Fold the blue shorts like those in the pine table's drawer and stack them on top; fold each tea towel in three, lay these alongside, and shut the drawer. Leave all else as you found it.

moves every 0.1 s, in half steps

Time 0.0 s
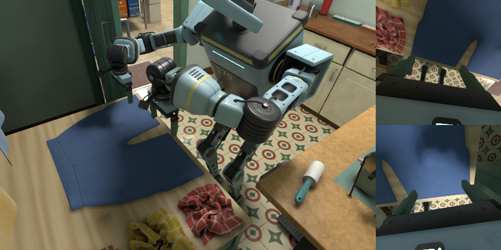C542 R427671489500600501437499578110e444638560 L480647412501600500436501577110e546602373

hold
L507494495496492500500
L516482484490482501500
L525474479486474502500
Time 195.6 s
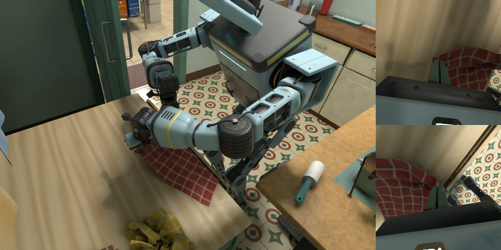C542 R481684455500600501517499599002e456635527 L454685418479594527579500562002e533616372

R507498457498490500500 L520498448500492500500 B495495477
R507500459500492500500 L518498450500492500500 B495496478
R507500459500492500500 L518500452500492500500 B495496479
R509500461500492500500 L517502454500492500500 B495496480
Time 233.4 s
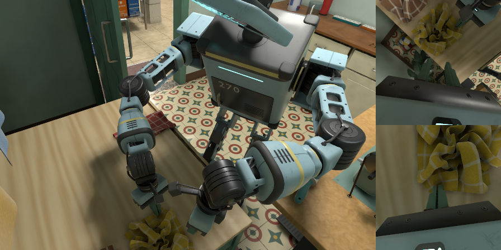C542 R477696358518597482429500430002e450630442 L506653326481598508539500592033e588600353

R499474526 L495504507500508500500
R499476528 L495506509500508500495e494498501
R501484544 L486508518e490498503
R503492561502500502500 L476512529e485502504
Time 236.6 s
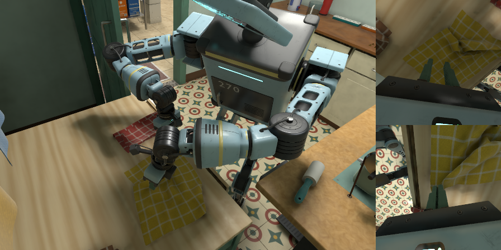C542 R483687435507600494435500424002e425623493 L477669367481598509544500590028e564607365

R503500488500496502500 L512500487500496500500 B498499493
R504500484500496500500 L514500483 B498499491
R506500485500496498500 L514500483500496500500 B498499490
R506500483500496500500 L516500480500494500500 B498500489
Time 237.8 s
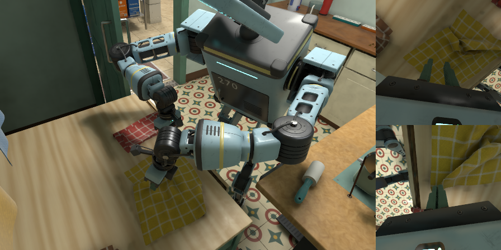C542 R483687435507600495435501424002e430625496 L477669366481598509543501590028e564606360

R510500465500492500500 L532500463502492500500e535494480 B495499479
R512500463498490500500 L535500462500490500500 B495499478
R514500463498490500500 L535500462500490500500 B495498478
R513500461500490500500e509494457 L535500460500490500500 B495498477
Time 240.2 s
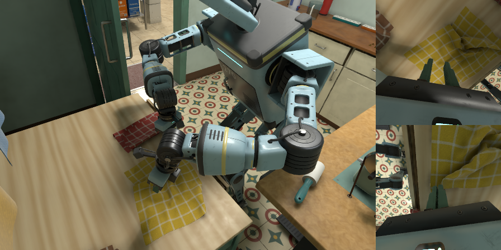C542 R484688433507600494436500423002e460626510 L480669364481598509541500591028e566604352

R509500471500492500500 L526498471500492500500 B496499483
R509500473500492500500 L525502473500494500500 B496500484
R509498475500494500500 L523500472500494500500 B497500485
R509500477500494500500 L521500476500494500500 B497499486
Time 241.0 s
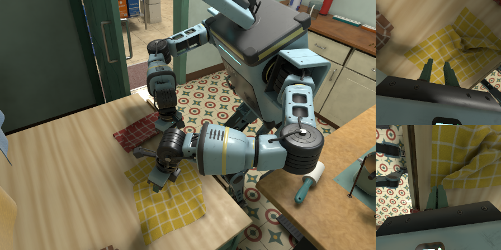C542 R484687433507600495437500422002e468626511 L480669364480598509541500591028e566604351

R503500490 L512500487500496500500 B498500493
R503500492500498500500 L507498491 B499500494
R503500492500498500500 L505500493 B499500496
R501500494500498500500 L502502496 B499500497
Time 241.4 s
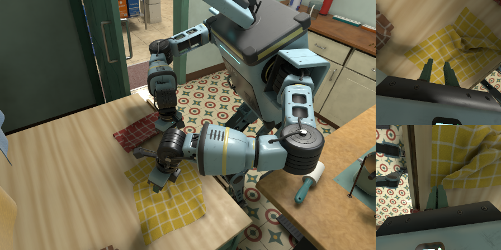C542 R484687433507600495437500423002e470626512 L480669364480598509541500591028e566604351

L502500498
hold
L500500500
hold
hold
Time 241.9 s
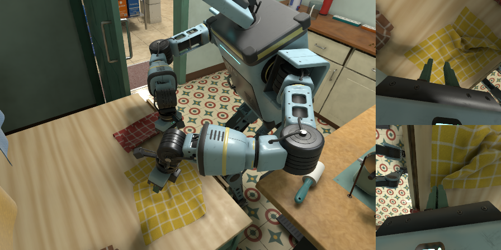C542 R484687433507600495437500422002e470626512 L480669364480598509541500591028e566604351

L483514526500510500500
L464528554500520500500
L454534565500524500500
L454532563500524500500
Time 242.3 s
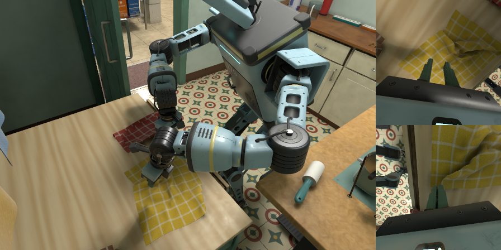C542 R484687433507600495437500422002e470626512 L475673371482598511550500587028e559607354

L456532563500526500500e438510527
L456532565500526500500
L456532565498524500500
L456534565498524500500
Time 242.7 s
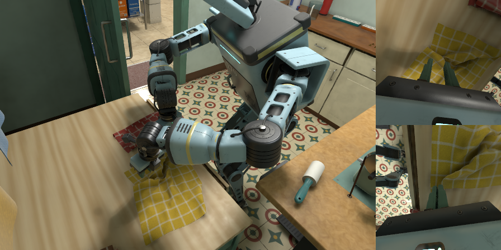C542 R484687433507600495437500422002e471625512 L464681387485598514567500575028e545610360

L456532563500524500500
L461530558500522500500
L476518535500514502500
L490506513
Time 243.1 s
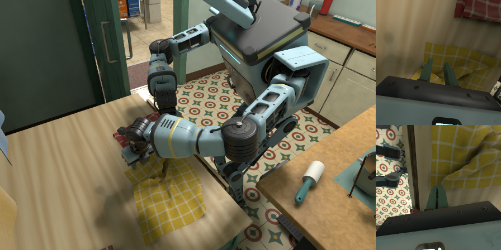C542 R484687433507600495437500422002e471625512 L456687398487598516577500564028e535614368

hold
hold
L492514503500498500500e491500507
L485528504500494500500
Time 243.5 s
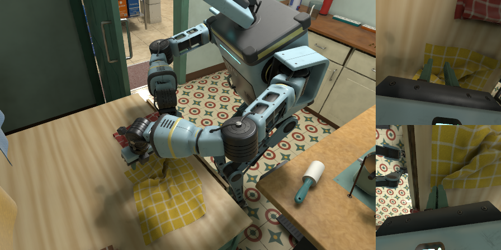C542 R484687433507600495437500422002e470625512 L456688398486598516577500564028e535614368

L481534506500492498500
L483534504
L489532505502496500500
L496528500
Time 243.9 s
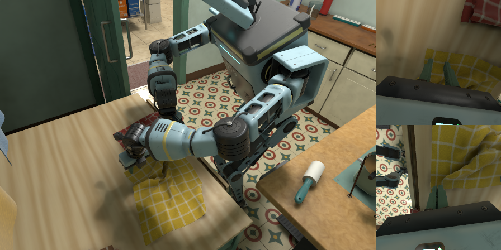C542 R484687433507600495437500422002e470626512 L452695399487598516574499567028e531618372

L500516498
hold
hold
hold
L500502500
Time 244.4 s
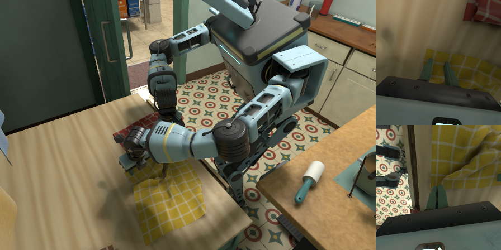C542 R484687433507600495437500422002e470626512 L453697399486598516574499568028e531620372

L500504500
L500506500
L500504500
L500504500
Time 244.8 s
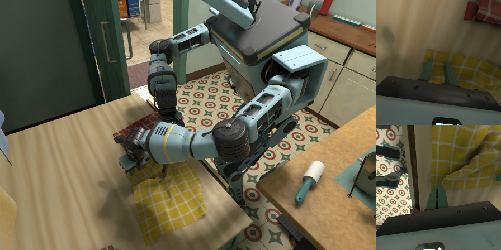C542 R484687433507600495437500422002e470626512 L453698399486598516574499568028e531620372

L500506500
L500506502
L500506500
L500506500
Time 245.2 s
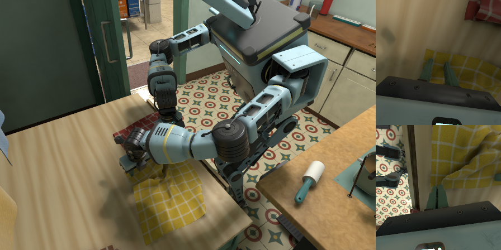C542 R484687433507600495437500422002e470626512 L453699399486598516574499567028e531621372

L500506500
L500506500
L500506500500500500494
hold
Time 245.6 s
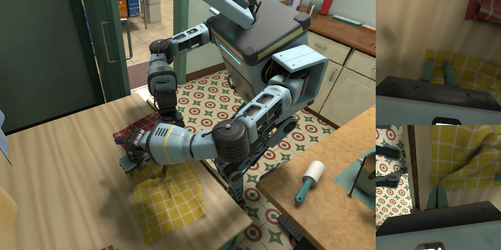C542 R484687433507600495437500422002e470626512 L452699399486598516574500568022e531621373

L500506500500500500490
hold
L502506500500500500509
hold
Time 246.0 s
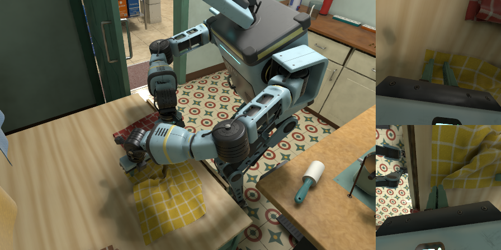C542 R484687433507600495437500422002e470626512 L452699399485598516574500568023e531621372

hold
hold
L502506500500500498495
hold
hold
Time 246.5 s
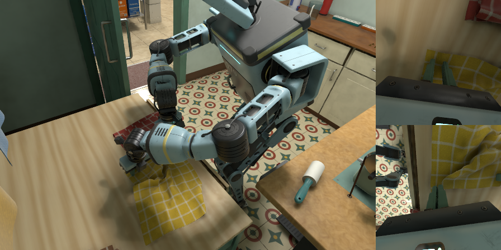C542 R484687433507600495437500422002e470626512 L452699399486598516574500568019e531621373

hold
L502506498500500500496
hold
L502506498500500498495
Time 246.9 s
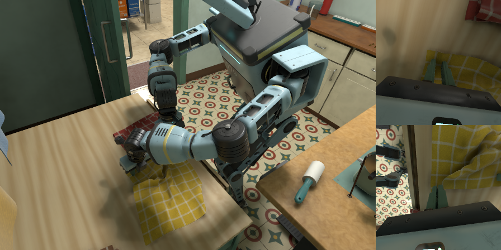C542 R484687433507600495437500422002e470626512 L452699399485598516574500567011e531621372

hold
L500508500500500500497
hold
L502506500500500500497
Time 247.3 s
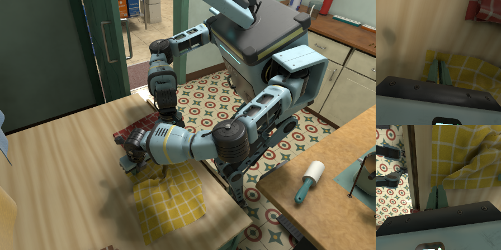C542 R484687433507600495437500422002e470626512 L452699399485598516574500567000e531621373

hold
L500506498498500498507
hold
L502506498500500500500
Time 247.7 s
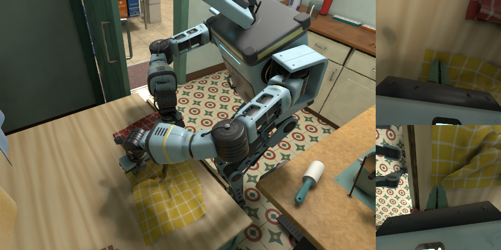C542 R484687433507600495437500422002e470626512 L452699399486598515574500567004e530621373

L502506500
L502506500500500500495
hold
hold
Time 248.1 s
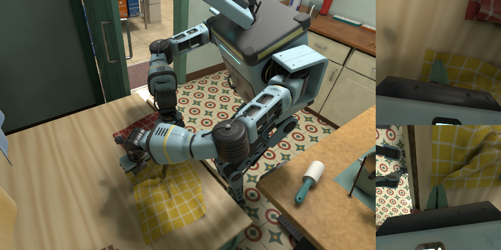C542 R484687433507600495437500422002e470626512 L452699400486598516574500567000e531621373

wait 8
L500508498
hold
hold
L500492500
L502486498
L500486498
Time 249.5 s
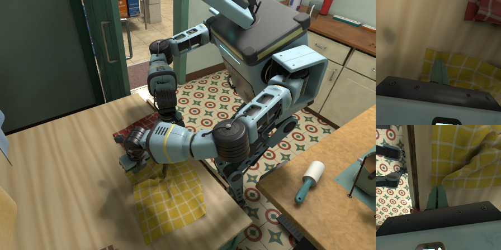C542 R484687433507600495437500422002e470626512 L453698399486598516574500567000e531620372

hold
hold
hold
L500500500500500500536
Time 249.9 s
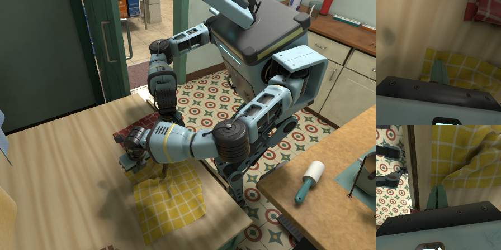C542 R484687433507600495437500422002e470626512 L452697399486598516574500567000e531620372

hold
hold
hold
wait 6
L500502502
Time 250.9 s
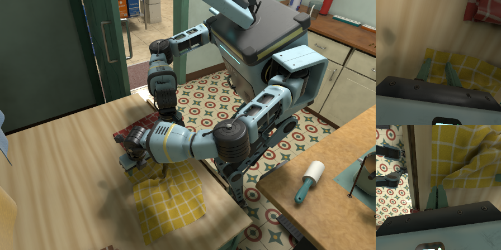C542 R484687433507600495437500422002e470626512 L453697399486598516574500567036e531620372

L500502504
hold
hold
hold
L500502500
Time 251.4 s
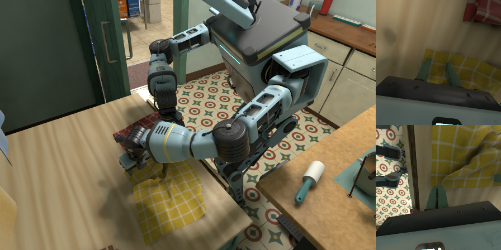C542 R484687433507600495437500422002e470626512 L452698400486598516574500567036e531620372

L500506500
L500508500
L500508500
L500508500
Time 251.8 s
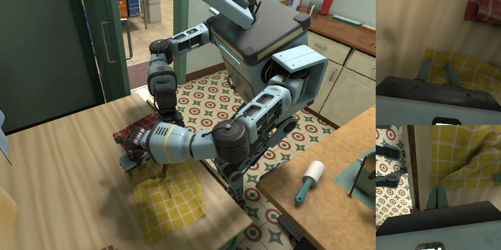C542 R484687433507600495437500422002e470626512 L452699400486598516574500567036e531621372

L500508500
L500508500
L502508500
hold
L500508500500500498500
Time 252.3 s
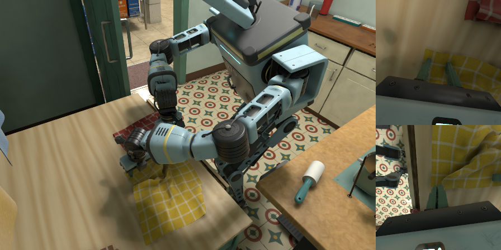C542 R484687433507600495437500422002e470626512 L452699400485598516574500567036e531621372

hold
hold
hold
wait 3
L502508500500500500493
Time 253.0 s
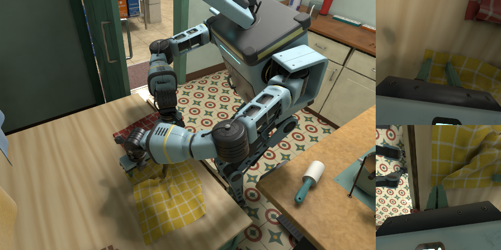C542 R484687433507600495437500422002e470626512 L452699400486598515574500567036e531621373

L502508502
L504508502500500500495
L504508502
L506508503500500498495
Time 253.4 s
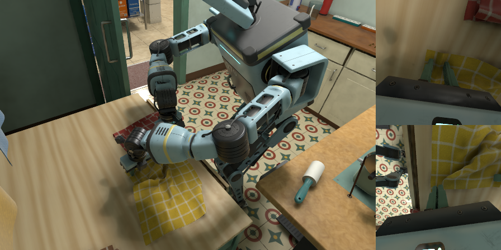C542 R484687433507600495437500422002e470626512 L453699400486598515574500567021e531621372

hold
L506508503500500498496
hold
L506508503500500500495
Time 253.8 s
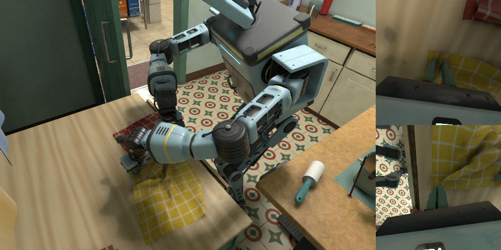C542 R484687433507600495437500422002e470626512 L453699401486598515574500568012e531621372

L506508505
L506508503500500498497
L506508503
L506508503500500498497
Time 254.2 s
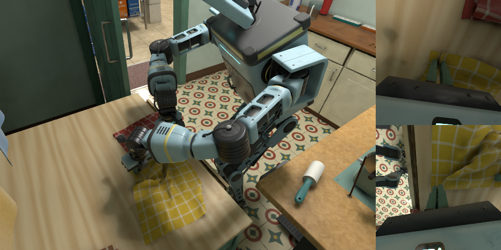C542 R484687433507600495437500422002e470626512 L454699401486598515574500568003e531621372

L506510505
hold
L506508505
hold
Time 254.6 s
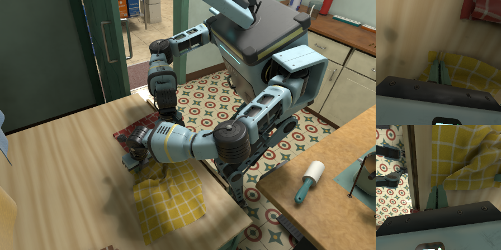C542 R484687433507600495437500422002e470626512 L454699402486598515574500568003e532621372

hold
L504510500
hold
hold
L504508500
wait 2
R504496502500502502500 L504492504
R505490507500506504500 L505476507502498500500
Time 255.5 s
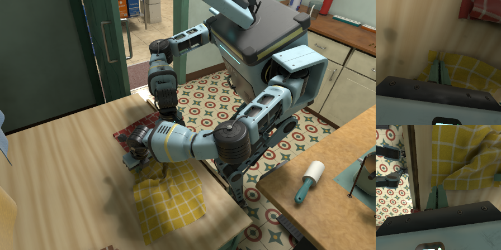C542 R485687433507600495436500423002e470625512 L455699402487598515574500568003e532621371

R507488509500508504500 L503460508
R507488509500508504500 L503458506500498500500
R507488507500506504500 L503458506500498498500
R507488507498506504500 L503462506500498498500
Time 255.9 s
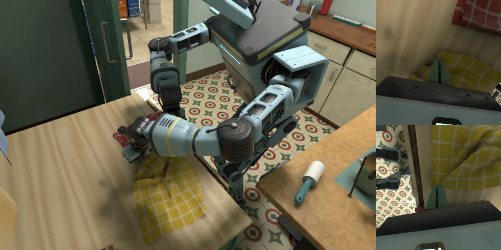C542 R486684435503600494432497426002e469624513 L456691404486598515573500569003e533617370

R507488507498508504500 L503460506500498500500
R507486509500508504500 L503460508500498500500e500474496
R509478513500504504500 L507460513502498500500
R510468517498502504500 L508462517
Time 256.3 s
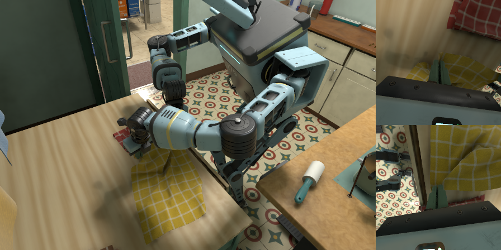C542 R488680437499600492429494430002e468622515 L457681406486598516571499570003e534612368

R510462521496500504500 L508462517
R510460521496500504500 L508462519502500502500
R510462521498500504500 L508462519
R510462519498500504500 L508460519502500502500
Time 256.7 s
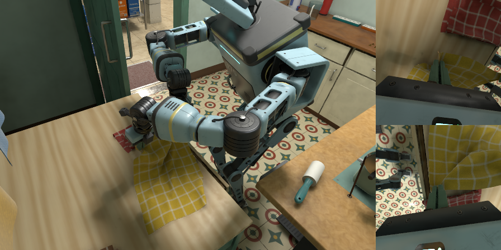C542 R490672442496599489429490430002e465618519 L458673410484597517571500570003e535609367

R510462519496500504500 L508460519
R510462521496500504500 L510462519502500500500
R510462521498500504500e492472515 L508462519e504478496
R510462521498500504500 L508462519502500502500e502478498
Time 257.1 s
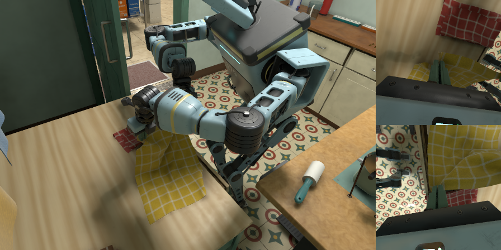C542 R492663446493599486429485431002e464614523 L460664414483597518571500570003e536605367

R510462519498500504500 L508462517502500502500e506478497
R508462521496500504500 L508462519
R501462524496500504500 L499460524502500502500
R493466529498500504500 L494468532502502502500
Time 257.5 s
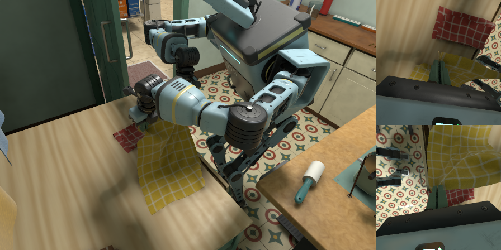C542 R493655451491598483430481431002e462609527 L461656419482596519571500570003e536601367

R486466531498500504500 L488466531502500504500
R488466531496500504500 L486464531500500504500
R490466531496500504500 L488464531500500504500
R488466531498500504500 L488466531500500504500
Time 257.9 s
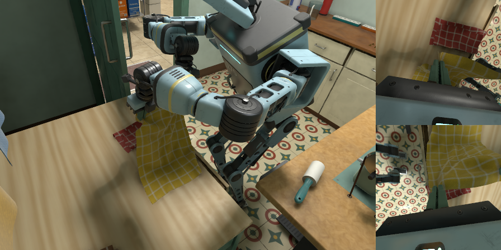C542 R491649457488597480430478432002e460605534 L458650425479596519571502570003e533597370

R486464531498500504500 L488466531500500504500
R488466531498500504500 L488464531502500504500
R488466531496500504500 L488464531502500504500e486476518
R489468529496500504500 L489468527500500504500
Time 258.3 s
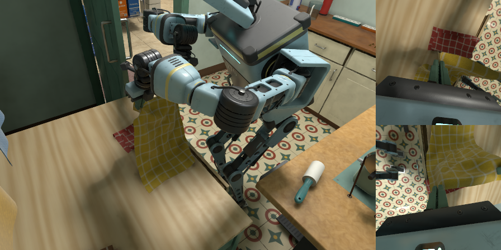C542 R488640464485596477431473433002e459601542 L455641432476595519571504570003e530593374

R492478517 L494480517
R497494506
L500500500
hold
